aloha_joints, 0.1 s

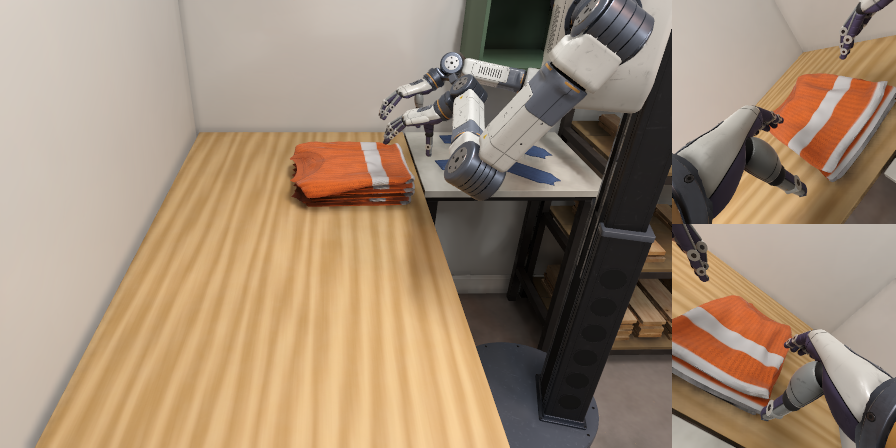R joints -12 33 14 105 65 -52 -31, 478 -357 974, 22 19 -96, 90 34 28, 96, tips 15 -12 123, 21 104 125, 4 106 125, -13 107 122, -28 103 103. L joints 32 2 -79 102 -15 -90 72, 424 -131 990, 21 -4 -98, -97 13 -21, 96, tips 15 12 123, 21 -106 124, 4 -106 125, -13 -107 122, -27 -101 104. Torso joints 884. Base. Camera 288 1237 1570, 21 -83 -52, -97 -25 1
[0.551, 0.038, -1.379, 1.781, -0.266, -1.572, 1.264, 1.00, 0.015, 0.012, 0.123, 0.021, -0.106, 0.124, 0.004, -0.106, 0.125, -0.013, -0.107, 0.122, -0.027, -0.101, 0.104, -0.217, 0.579, 0.239, 1.833, 1.129, -0.907, -0.544, 1.00, 0.015, -0.012, 0.123, 0.021, 0.104, 0.125, 0.004, 0.106, 0.125, -0.013, 0.107, 0.122, -0.028, 0.103, 0.103, 0.884, 0.000, 0.000, 0.000]

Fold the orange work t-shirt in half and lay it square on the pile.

[0.574, 0.107, -1.304, 1.858, -0.155, -1.597, 1.221, 1.00, 0.015, 0.012, 0.123, 0.021, -0.106, 0.124, 0.004, -0.106, 0.125, -0.013, -0.107, 0.122, -0.028, -0.104, 0.102, -0.174, 0.597, 0.226, 1.881, 1.029, -0.976, -0.397, 1.00, 0.015, -0.013, 0.123, 0.021, 0.106, 0.125, 0.004, 0.106, 0.125, -0.013, 0.107, 0.122, -0.028, 0.104, 0.103, 0.884, 0.000, 0.000, 0.000]
